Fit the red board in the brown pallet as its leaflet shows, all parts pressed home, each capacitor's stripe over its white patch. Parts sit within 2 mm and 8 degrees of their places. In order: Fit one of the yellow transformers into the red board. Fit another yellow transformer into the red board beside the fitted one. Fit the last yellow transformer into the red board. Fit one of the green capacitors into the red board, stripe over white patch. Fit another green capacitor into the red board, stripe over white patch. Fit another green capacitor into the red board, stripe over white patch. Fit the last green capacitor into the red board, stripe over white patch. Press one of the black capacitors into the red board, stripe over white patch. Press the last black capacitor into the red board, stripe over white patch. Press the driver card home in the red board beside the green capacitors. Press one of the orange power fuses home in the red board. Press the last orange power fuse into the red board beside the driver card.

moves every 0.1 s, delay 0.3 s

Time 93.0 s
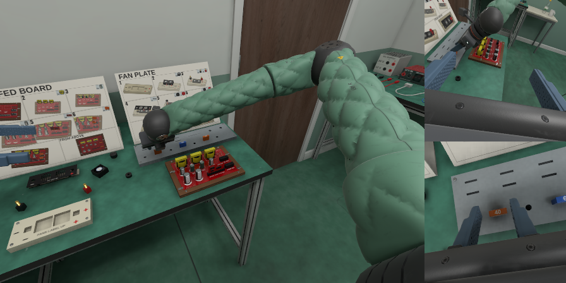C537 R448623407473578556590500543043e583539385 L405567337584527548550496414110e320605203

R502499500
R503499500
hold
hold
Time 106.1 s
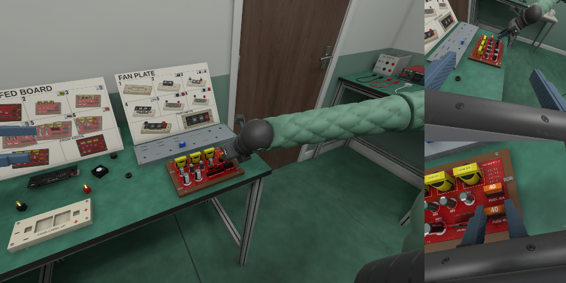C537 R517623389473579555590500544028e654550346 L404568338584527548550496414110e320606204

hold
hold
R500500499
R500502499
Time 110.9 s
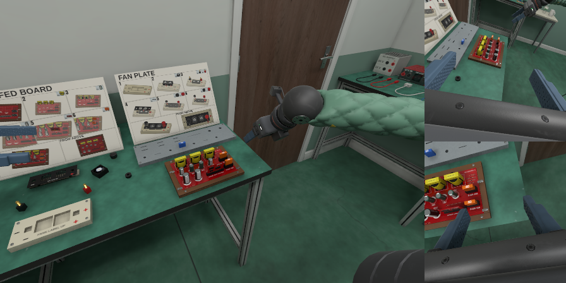C537 R540597386473579555590500544080e674559317 L404568338584527548550496414110e319606204

hold
hold
hold
R499498499
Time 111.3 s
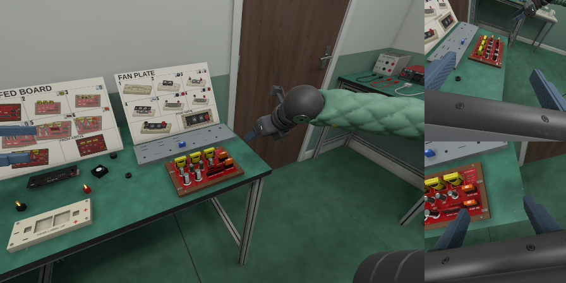C537 R540597386473579555590500544080e675559317 L404568338584527548550496414110e320606204

hold
hold
hold
hold
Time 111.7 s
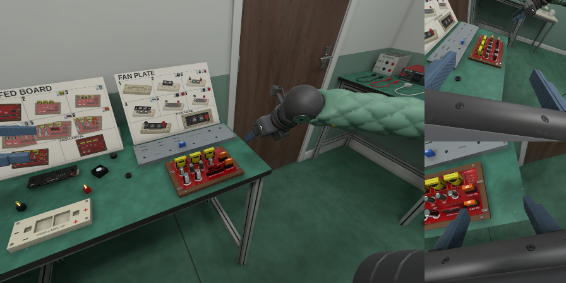C537 R540597386473579555590500544080e674559317 L404568338584527548550496414110e320606204

hold
hold
hold
hold
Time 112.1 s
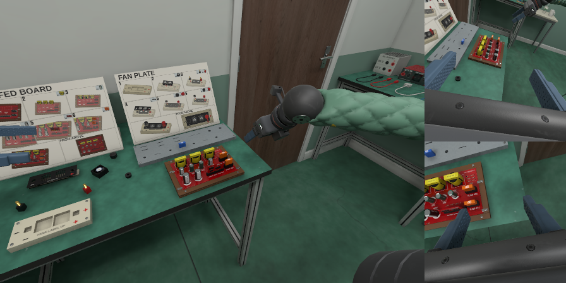C537 R540597386473579555590500544080e674559317 L404568338584527548550496414110e320606204

hold
hold
hold
hold
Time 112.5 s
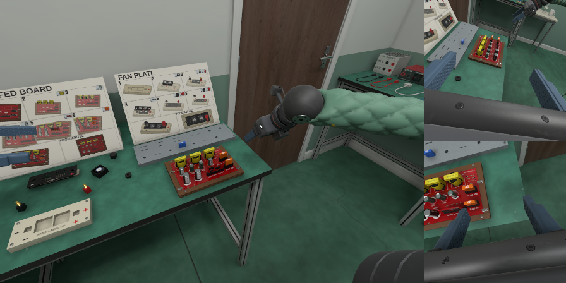C537 R540597386473579555590500544080e674559317 L404568338584527548550496414110e320606204

done
